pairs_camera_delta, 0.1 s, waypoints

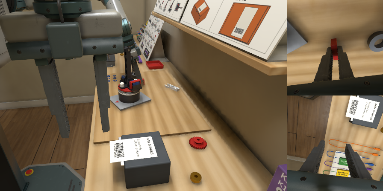R -93 46 311, 0 88 48, 97 -11 20, 50. L -20 -81 982, 28 82 50, -20 -46 86, 13. Camera 433, 0 -88 -47

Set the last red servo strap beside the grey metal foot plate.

R: position x=+0 y=+0 z=+0 | L: position x=+0 y=+2 z=+1 rotation rx=+0.0 ry=-0.1 rz=+0.6 grip=+10
